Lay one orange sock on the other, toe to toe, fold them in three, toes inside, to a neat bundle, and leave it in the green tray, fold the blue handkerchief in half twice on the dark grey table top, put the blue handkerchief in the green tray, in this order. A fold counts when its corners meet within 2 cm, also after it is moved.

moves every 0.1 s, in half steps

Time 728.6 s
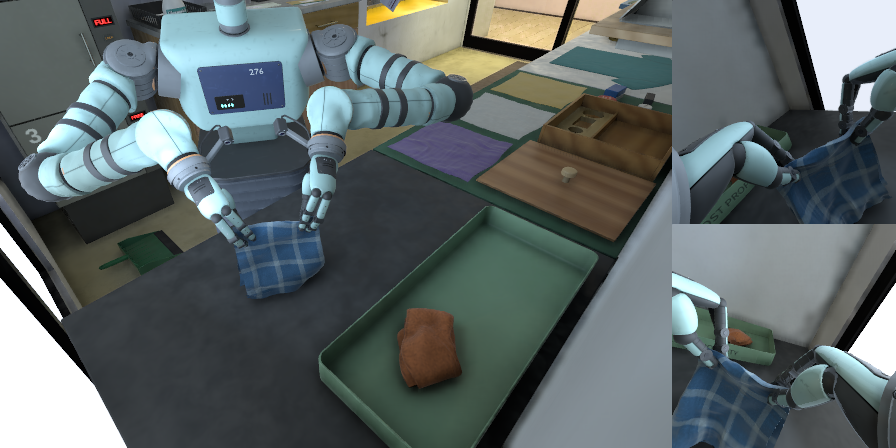C540 R464599363547588497531480407000t513531606i519543606m503543607e367592398 L487599370464588469468520593000t512470606i517457606m503459607e558576444

Rt501513496i498493497 Lt501490497i500506498m500505498
Rt501511497i498494498m501495498 Lt501491497
hold
Li500505498
hold
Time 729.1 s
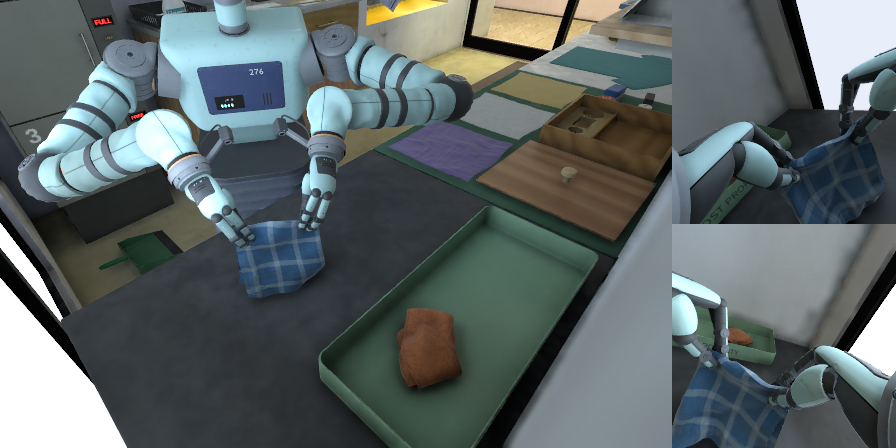C540 R464599363547588498532481407000t512530606i518543606m503543607e367592398 L487599370464588470469519593000t512471606i518458605m503460607e558576444

R498496501t501512497 L500496503
hold
L498496501
hold
hold
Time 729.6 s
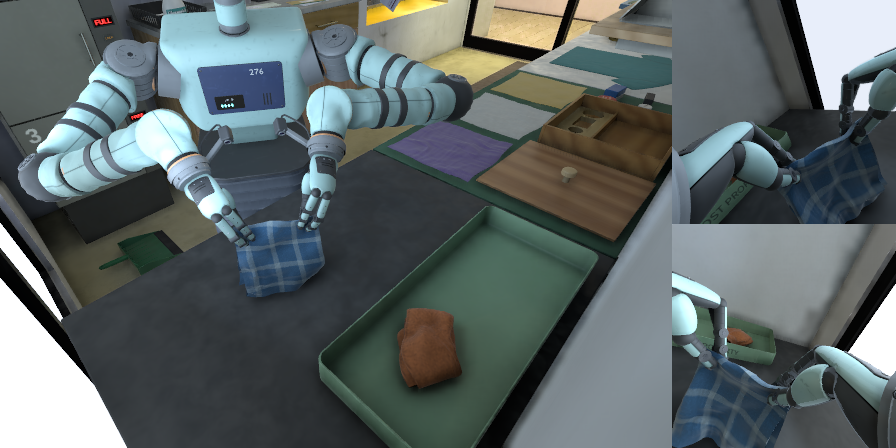C540 R464599363547588498532481407000t512530606i518543606m504543607e367592398 L486599370464588470469519593000t512472606i518459605m503460607e558576444

hold
hold
hold
hold
hold
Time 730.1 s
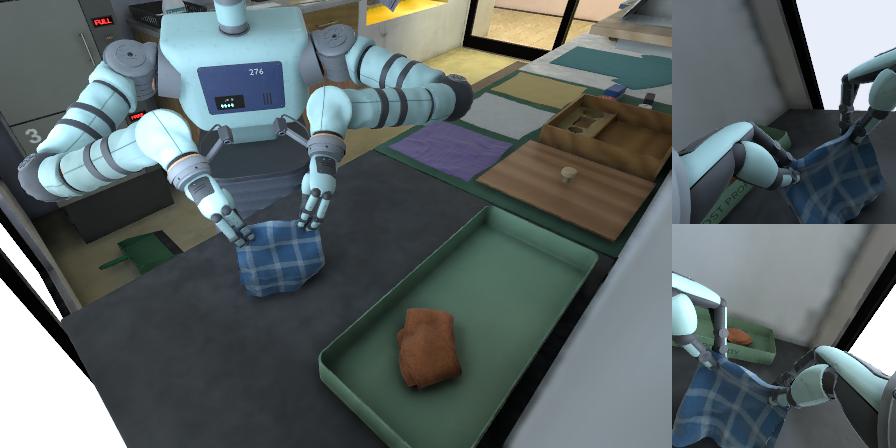C540 R464599363547588498532481407000t512530606i518543606m504543607e367592398 L486599370464588470469519593000t512472606i518459605m503460607e558576444

hold
hold
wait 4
B501500504
B502500515
B503499529
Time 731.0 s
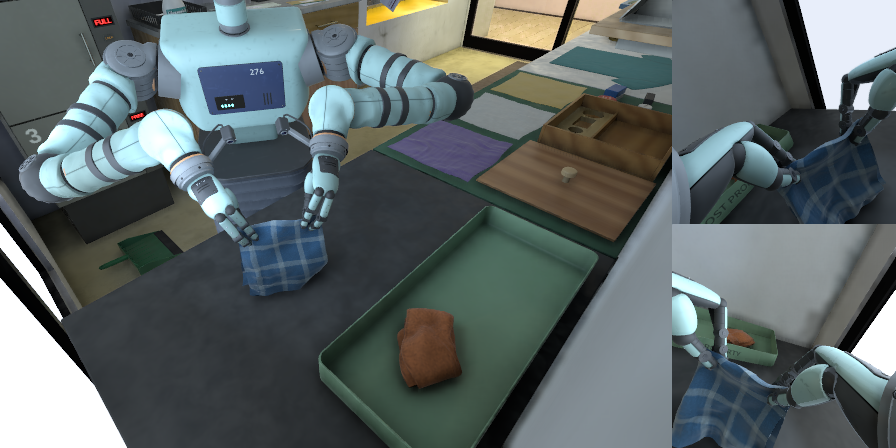C540 R467599363547588499533481408000t512530606i518543606m504543607e370592396 L489599371465588469467519592000t512472606i518459605m503460607e560576446

B505499543
R500496503 B507500554
B508500563
B509499569
L498496504498500501500 B509499572
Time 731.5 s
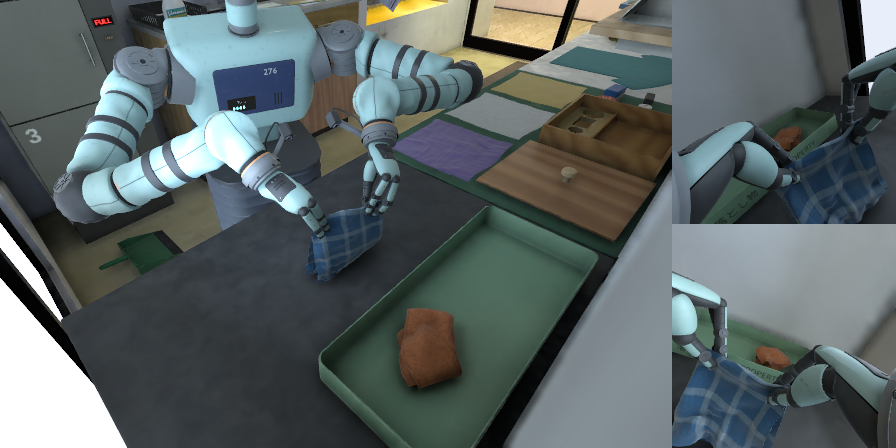C540 R498599369546588508552481417000t513530606i518543606m504543607e396592381 L518599381472588462448519583000t512472606i518459605m503460607e571576470

B509500570
B508500566
L500496503 B507499559
B506499549
B505500537
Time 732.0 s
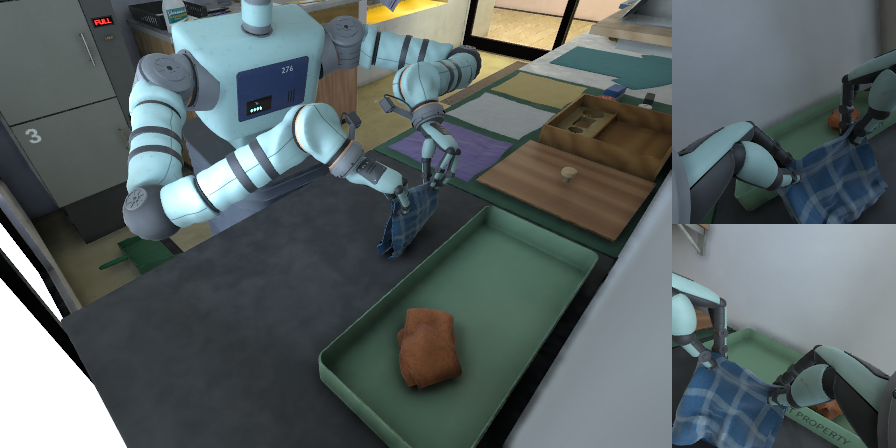C540 R530599383542589519570481432000t513531606i518543606m504543607e428592371 L546599400481588456430519569000t512472606i518459605m503460607e577576499

B503500523
hold
hold
B500500500
hold
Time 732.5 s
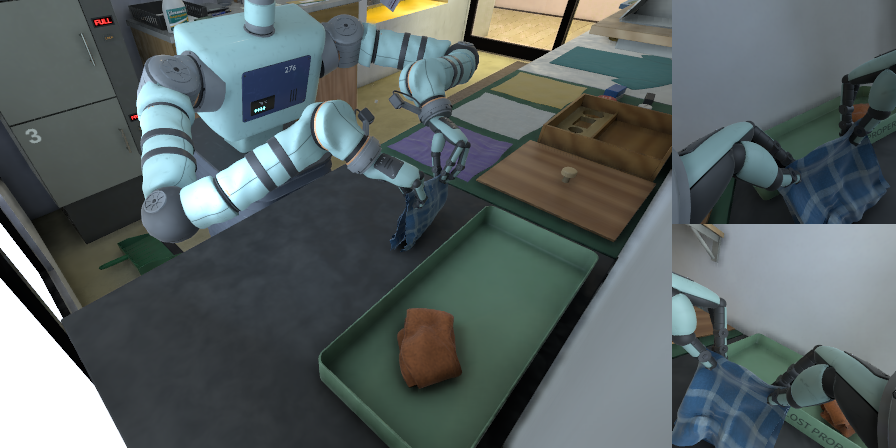C540 R535599386542588521573481435000t513531606i518543606m504543607e434592370 L551599404483588455427519566000t512472606i518459605m503460607e577576504

hold
R509502493 L508502491
R521506478499502498500 L523506477498502497500
R530510466496504495500 L533510464498504497500
R536512459496504495500 L539512456498504497500t501489497
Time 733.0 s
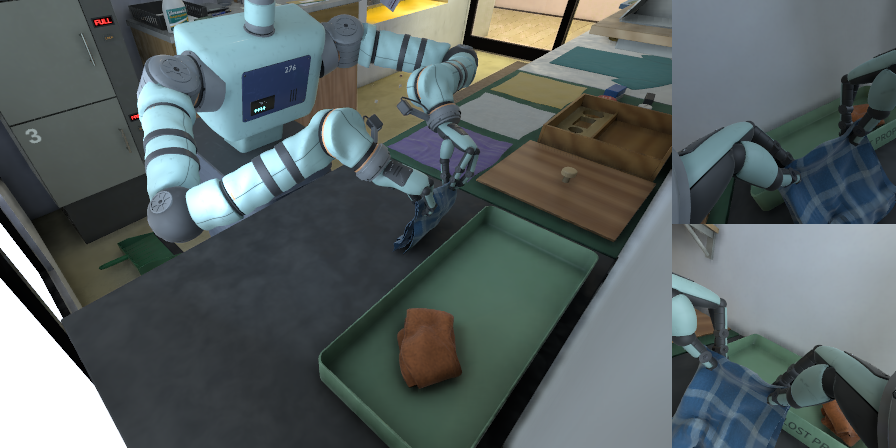C540 R539601382543588519572479434000t513531606i518543606m504543607e436593371 L555601399484588455428521566000t512472606i518459605m503460607e577578502

R539514456496504495500i500493498 L542516454496504495500t501488497i499505498m501504497
R539518459496504495500t501513496i500492497 L544518455496504495500t501487496i499506498
R539522459496504495500t501514496i499492497m500495497 L542522459496502495500t501486496m501505497
R539526459t501515495i498491497m500494497 L540526461t501485496i499507497
R539528462t501516495 L540528461498500497500t502484495i499508497
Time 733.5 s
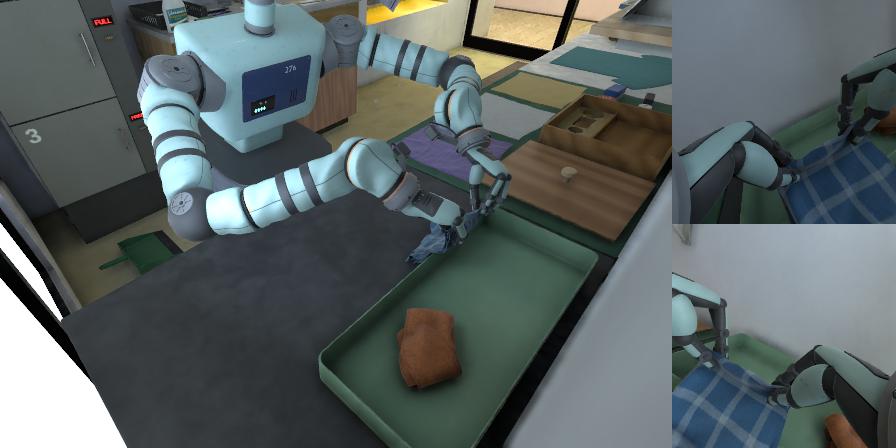C540 R551607370546587516569476432000t513531606i518543606m503542607e442595374 L567607387485587454431524568000t512471606i518458605m504460607e574582496

R540528461498500497500t501517495i499490496 L540528461m500506497
R540526461 L540526461496500498500e485508466
R537520460498502497500 L540520461
R536514461 L539516462498500497500
R537514463498500497500t501518495m501493497 L537514463498500497500
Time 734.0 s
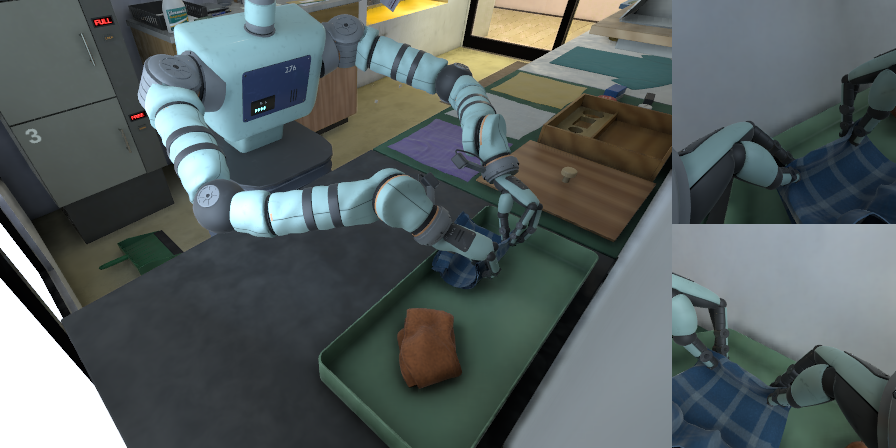C540 R562614358548587515569474432000t513530606i519541605m503542607e452593378 L579614375486587452432527568000t512471606i518458606m503460607e571584487

R539512462495500497500 L539514462498498497500
R539512462 L539512462498498497500
R527518473t501519494 L527516473
R510524490502502503500 L511522488501500502500
R497526502507502505500i498491496 L498526501505500506500t501486496i499508497
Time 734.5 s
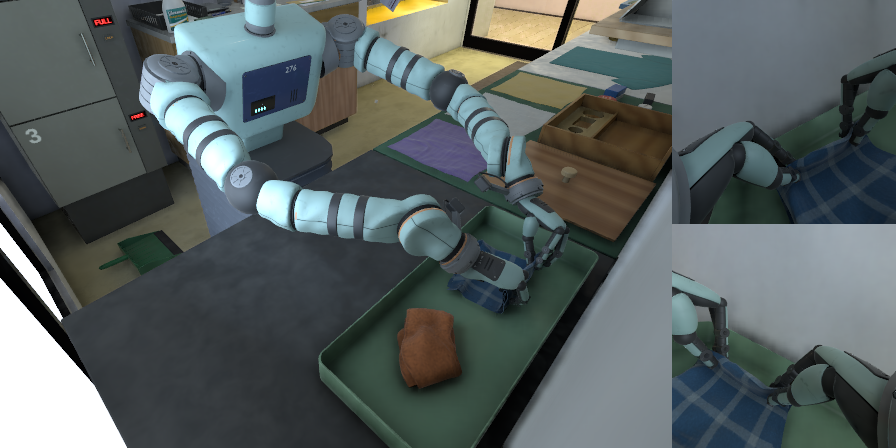C540 R571620350548586514569472433000t512530607i519541605m503542607e464589384 L588619367487587452432528568000t512471606i518458606m503460607e565584478

R490524510507500505500t501516496i498493497m501494497 L492526509505500506500t501489497i499506498m501505498
R489516509t501513497i498495498m501495498 L492518509505500503500t501490497i499505498m501504498
R492506506501500502500 L494506505
Rt500513496i499492497m500494497
Rt500514496i499491497
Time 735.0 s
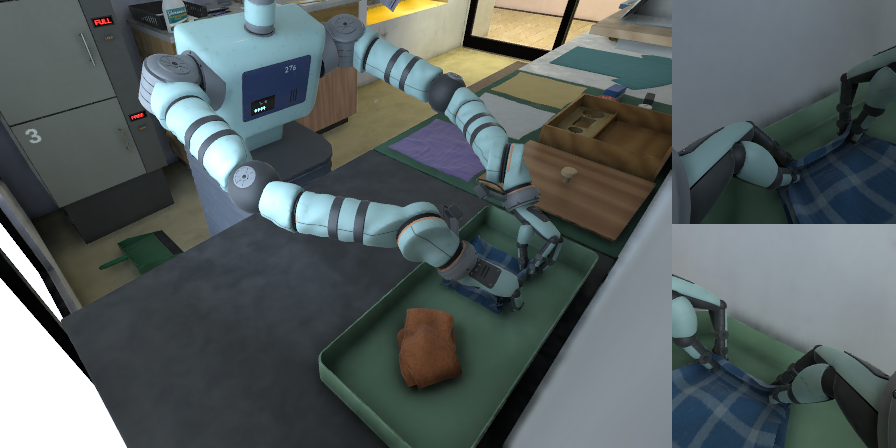C540 R570625351546587517569477432000t513532606i518543606m503542607e464590385 L587625368484588455431523569000t512471606i518459605m503460607e565586477

Rt500515496i499490496
R496498501t500512497i499493498m501496498 L498494501t501492498i500502499m500501498
R497496500499500498500t500502498i499503500m501506499 L500494500497500500500t501499499i500492502m500493500
R497496500496500498500t499491499i500513501m501511499 L500494500496500498500t501507499i500486501m500488499
R498494501496500498500t500489498i500515501m501514500 L500494500498500497500t500509499i500484501m501486500
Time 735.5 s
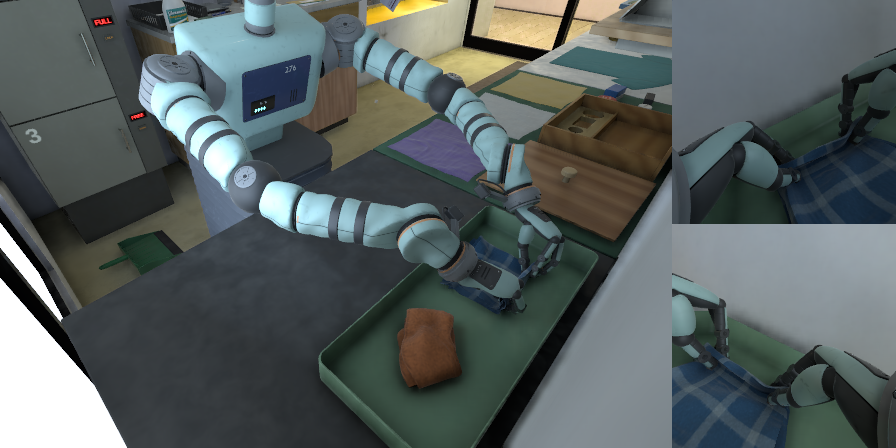C540 R571625350546587516569476432003t513530606i518545606m503547606e464590385 L587625367484587454431524568005t513472605i518453607m503454606e565586477

R500492500498500497500t500488498i499516499m500513499 L499492498498500497500i500487499m501488499
R500492500498500497500t500494499i499508499 L499492498498500497500i500493499m500492500
R498492501498500497500m500503499 L500494500498500497500t500502500
R498492501498500497500m500501500 L500494500498500497500
R498492501498500497500 L500494500498500497500
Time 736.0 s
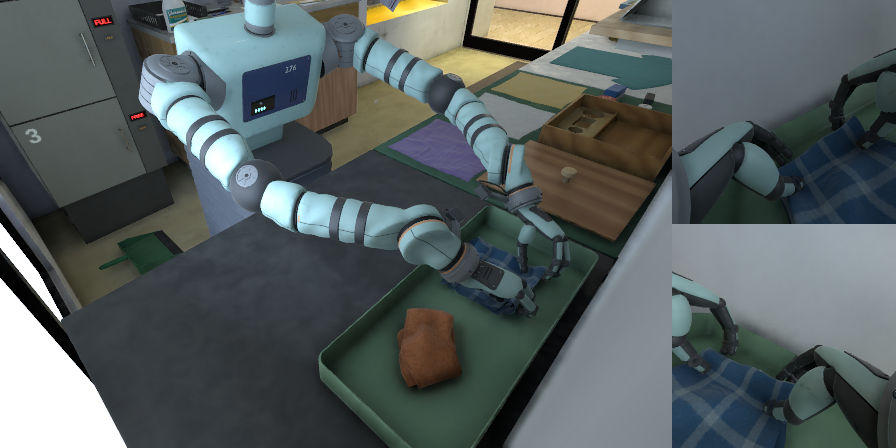C540 R572624349548586514569473433026t513520605i517559606m503559605e465589386 L588624366487587452432527568026t513480605i518441606m503442606e564586477

R498492501498500497500 L499494498496500498500
R500484500496500495500 L500484497495500497500
R502470496492500493500 L505470496494498492500
R495452497 L504452502
R484438502501500502500 L498438514501500502500e516466508
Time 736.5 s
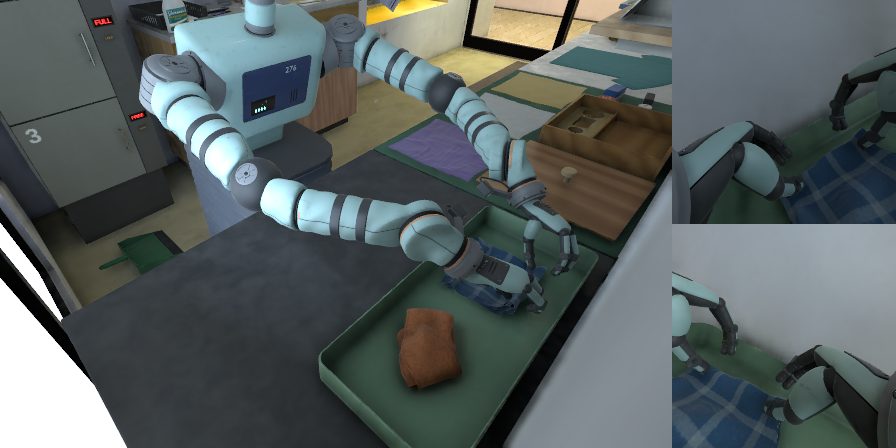C540 R573618348552585511568467434027t513520605i517559606m503559605e465588385 L590618365491585448432533566026t513480605i518441606m503441606e565585477

R465432510510500510500e475474469 L490434533509500511500
R448436518518500516500 L483436552516500518500
R435440521522500521500 L478440563522502521500
R429442523524500524500 L475444568524502524500
R435448521523498523500 L477450564523500523500
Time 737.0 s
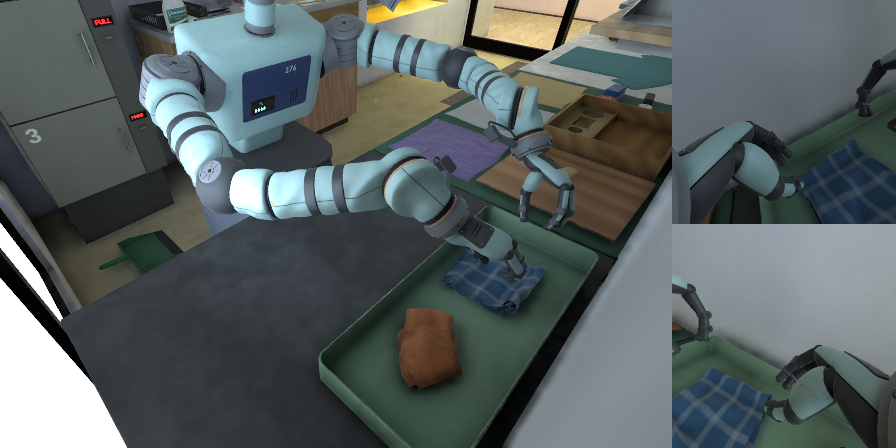C540 R559602352538589524570489430027t513520605i517559606m503559605e454581375 L585602379477589461429512569026t513480605i518441606m503441606e573572487

R444456519521498519500 L481456556521500519500
R460470514514500514500 L487470538514502514500
R481486505506500508500 L492484516506502508500
hold
hold
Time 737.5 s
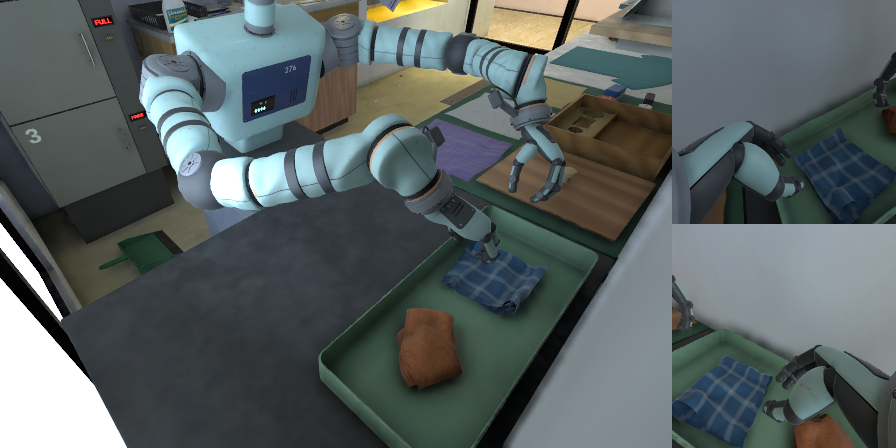C540 R550596355529590533571503430027t513520605i517559606m503559605e451577372 L582596387467590470429497570026t513480605i518441606m503441606e574567491

R497494505 L497496505t500499500i500501500
R482486516t500494500i500506500m500506500 L484488518t500505500i500495500m500495500
R467480529503500500500t500489500i500511500m500511500 L471480531503500500500t500511500i500489500m500489500
R456474538t500489500i500511500m500511500 L461474541t500511500i500489500m500489500
R451472541502500503500 L456472548502500503500t500508500
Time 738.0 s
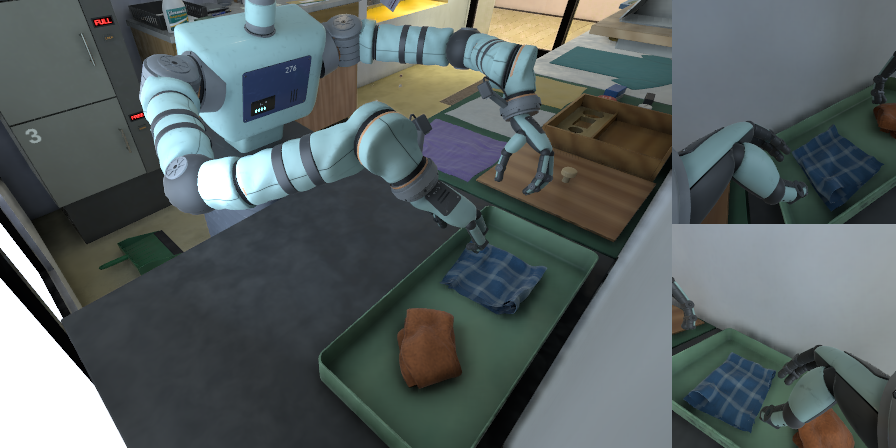C540 R546594359529590534571504430041t513513605i517566606m503566605e445578370 L578594392467590471429496570039t513486605i518434606m503434606e576565497

R449472545 L454472549
R451472544502498503500 L456472548502500503500
R457474539 L460474542
R463478534 L466476535
R478486520 L479486522
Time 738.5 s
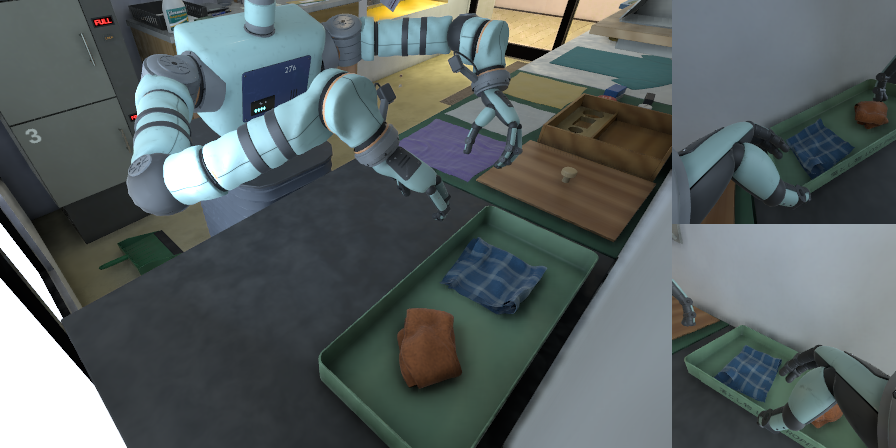C540 R533587370527590535571506430050t513508605i517571606m503571605e435575366 L566586405466590472428494570049t512492605i518430606m503429606e578560506

hold
R498498501501500502500
L500496500501500502500
hold
hold
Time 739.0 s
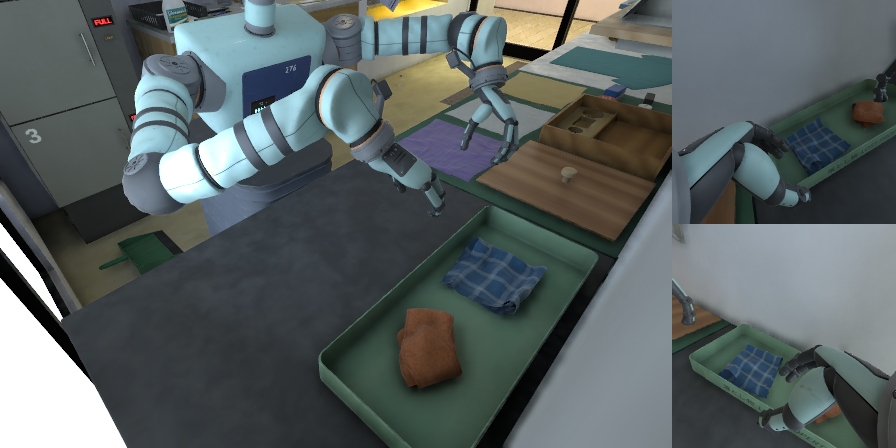C540 R532586371526590535571507430050t513508605i517571606m503571605e434574366 L566586406465590473429493570049t512492605i518430606m503429606e578559507

hold
hold
L498498501
hold
hold
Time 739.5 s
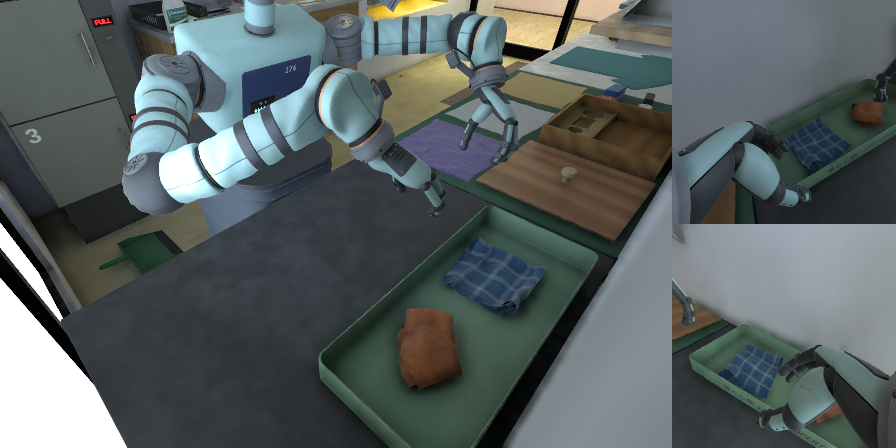C540 R532586371526590535571507430050t513508605i517571606m503571605e434574366 L566586406465590473429493570049t512492605i518430606m503429606e578559507

hold
hold
hold
hold
hold
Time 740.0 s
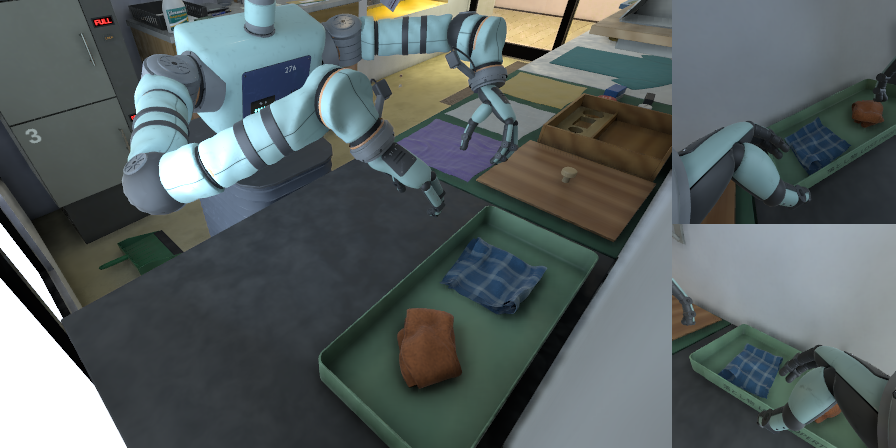C540 R532586371526590535571507430050t513508605i517571606m503571605e434574366 L566586406465590473429493570049t512492605i518430606m503429606e578559507

done
